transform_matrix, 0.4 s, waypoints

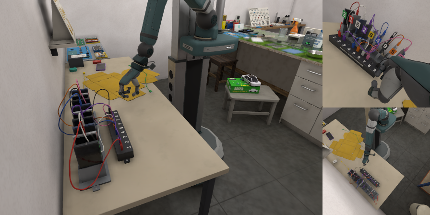R 231 -504 98, 16 4 -99, 6 -100 -3, 6, tips 18 32 107, 18 63 108, 6 43 74. Base. Camera 1079 -693 556, -79 33 -51, 38 92 0
matrix: 0.985 0.065 0.157 0.231 0.059 -0.997 0.040 -0.504 0.160 -0.030 -0.987 0.098; gripper: 0.006; thumb: 0.018 0.032 0.107; index: 0.018 0.063 0.108; middle: 0.006 0.043 0.074
base: 0.000 0.000 0.000

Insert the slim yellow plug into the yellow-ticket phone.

matrix: 0.983 0.014 0.181 0.225 0.003 -0.998 0.060 -0.505 0.182 -0.058 -0.982 0.095; thumb: 0.018 0.031 0.106; index: 0.018 0.063 0.107
